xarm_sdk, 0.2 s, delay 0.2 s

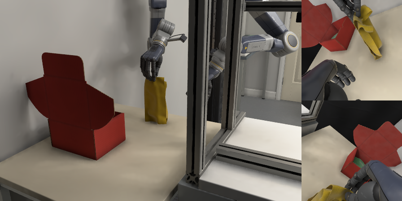R 385 -68 203, 14 -1 -99, 99 1 14, 0, tips 14 37 125, 22 52 126, 4 51 126, -12 47 122, -28 49 110. L 365 133 133, 0 0 -100, -67 74 0, 39, tips 15 -20 124, 21 -74 125, 4 -74 125, -13 -75 122, -28 -76 109. Base. Camera 1452 559 549, -81 -49 -34, -51 86 -3
right.set_servo_cartesian([384.7, -67.9, 203.0, 171.9, 0.4, 90.3])
right.set_gripper_position(0)
right.move_thumb(13.9, 37.1, 124.5)
right.move_index(21.5, 51.6, 125.8)
right.move_middle(4.3, 51.0, 126.1)
right.move_ring(-12.5, 47.3, 122.1)
right.move_little(-28.0, 49.0, 109.5)
left.set_servo_cartesian([364.9, 133.1, 133.0, 179.9, 0.0, -137.9])
left.set_gripper_position(348)
left.move_thumb(14.8, -19.8, 124.1)
left.move_index(21.2, -74.1, 125.5)
left.move_middle(3.9, -74.0, 125.5)
left.move_ring(-12.7, -75.2, 121.9)
left.move_little(-28.0, -76.5, 109.2)
base.move(0.0, 0.0, 0.0)

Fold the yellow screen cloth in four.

right.set_servo_cartesian([402.6, -66.5, 187.9, 171.8, 0.4, 90.3])
right.move_thumb(15.7, 48.4, 121.1)
right.move_index(20.6, 44.7, 123.2)
right.move_middle(4.0, 48.3, 123.9)
right.move_ring(-12.5, 48.1, 122.1)
left.set_servo_cartesian([365.0, 133.2, 133.0, 179.8, 0.0, -137.9])
left.set_gripper_position(345)
left.move_thumb(15.0, -20.2, 124.2)
left.move_index(21.2, -73.3, 125.4)
left.move_middle(4.0, -74.1, 125.4)
left.move_ring(-12.6, -75.3, 121.8)
left.move_little(-28.0, -76.6, 109.2)
base.move(-0.2, 0.0, 0.0)
